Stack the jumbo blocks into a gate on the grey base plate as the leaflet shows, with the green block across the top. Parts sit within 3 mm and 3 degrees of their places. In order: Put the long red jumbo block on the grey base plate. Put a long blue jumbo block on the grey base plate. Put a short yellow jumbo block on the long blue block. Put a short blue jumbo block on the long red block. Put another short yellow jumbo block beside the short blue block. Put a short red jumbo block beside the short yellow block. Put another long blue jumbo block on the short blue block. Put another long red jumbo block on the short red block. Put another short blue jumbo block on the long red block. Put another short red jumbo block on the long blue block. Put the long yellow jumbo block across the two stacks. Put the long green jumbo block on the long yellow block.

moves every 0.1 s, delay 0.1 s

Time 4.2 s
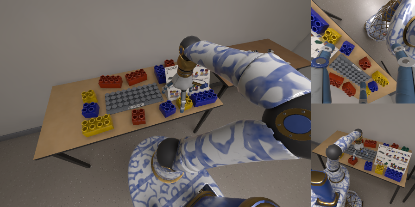C553 R528615345499600500417499444142t500418647i571541647m429541647e554539269 E466554

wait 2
Rt500499499i501501499m499501499
Rt500493496i507504496m493504496
Rt500483490i515509491m485509491
Rt500477484i521512485m479512485
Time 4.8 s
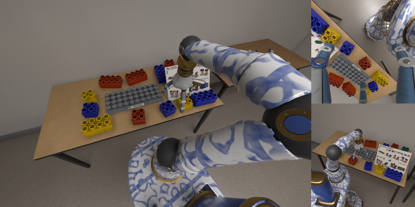C553 R528614345499600500417500444142t500417646i572542646m428542646e554539269 E466554

Rt500479484i519511485m481511485
Rt500488489
hold
hold
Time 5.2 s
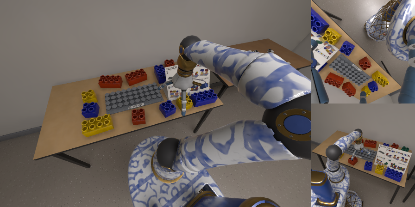C553 R528614345499600500417500444142t500392628i594554630m406554630e554539269 E466554

hold
B501500500
B505500498
B511500495
B518500491
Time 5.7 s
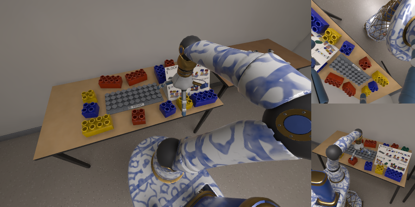C553 R528614345499600500417500444142t500391627i595555629m405555629e554539270 E466554

B524500488
B530500485
B535500483
B540500481
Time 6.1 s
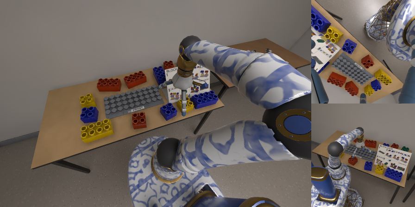C553 R528614345499600500417500444142t500391627i595555629m405555629e554539269 E466554

B545500479
B548500477
B550500475
B552500475
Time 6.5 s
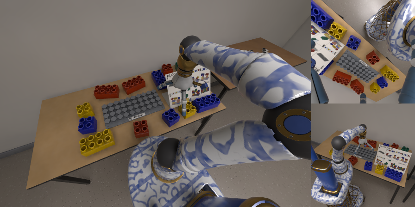C553 R528614345499600500417500444142t500391627i595555629m405555629e555539269 E466554

B553500475
B553499475
B551499475
B549500476
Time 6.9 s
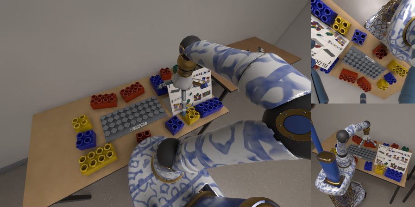C553 R528614345499600500417500444142t500391627i595555629m405555629e553539271 E466554

B546500478
B543500480
B538500482
B533500484
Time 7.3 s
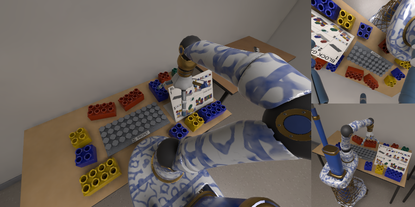C553 R528614345499600500417500444142t500391627i595555629m405555629e553539270 E466554

B527500487
B521500490
B514500493
B508500496
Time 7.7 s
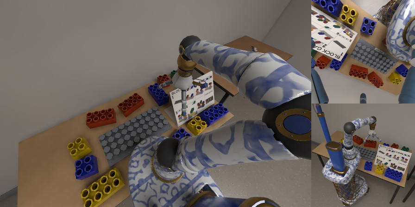C553 R528614345499600500417500444142t500391627i595555629m405555629e555539269 E466554

hold
hold
hold
E503501
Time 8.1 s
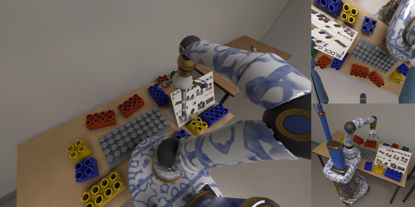C553 R528614345499600500417500444142t500391627i595555629m405555629e554539269 E466554

E521505
E551513
E580520
E593523
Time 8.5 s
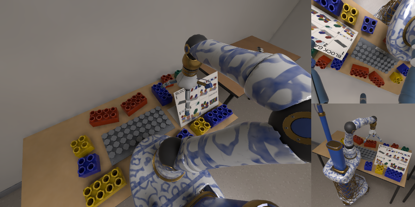C555 R540614342499600500412500453142t500391627i595555629m405555629e558538263 E472555

E583520
E554513
hold
hold
